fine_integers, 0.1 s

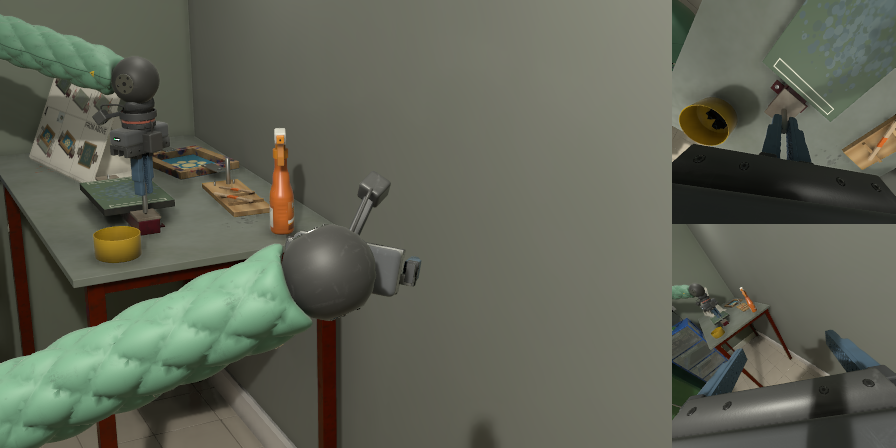R 817 -335 243, 34 90 -27, 91 -39 -13, 110. L 583 542 87, 1 -1 -100, 73 68 0, 9. Base. Camera 584 -1394 639, 18 93 -31, 98 -19 -1
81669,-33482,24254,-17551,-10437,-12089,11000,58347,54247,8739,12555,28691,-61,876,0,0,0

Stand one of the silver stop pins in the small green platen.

81690,-33454,24250,-17541,-10435,-12101,11000,58312,54272,8660,17920,25699,-114,46,6,-11,-1
